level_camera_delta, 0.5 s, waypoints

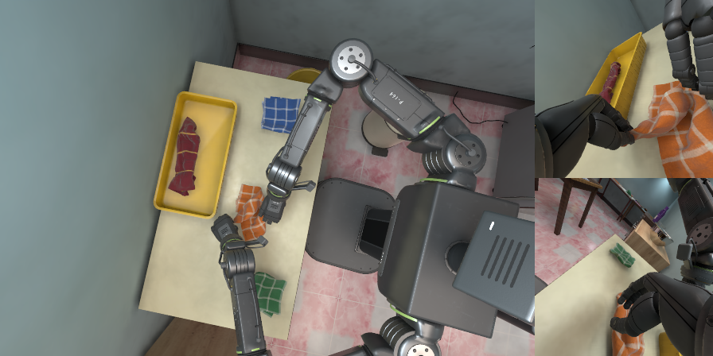R 26 909 -28, 0 100 0, -30 0 -95, 22, tips 13 22 105, 17 56 105, 3 57 105, -10 58 102, -23 59 92. L -116 929 -69, 0 100 -1, 56 -1 -83, 0, tips 12 -31 105, 18 -41 105, 3 -40 106, -10 -38 102, -23 -40 92. Base. Camera 995, 0 100 8, 100 0 0

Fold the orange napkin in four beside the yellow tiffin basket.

R468513453501499500499t500500500i500500500m500500500r500500500l500500500 L491489516501539501501t505467483i498518491m501510494r500500500l500500500 B500500500
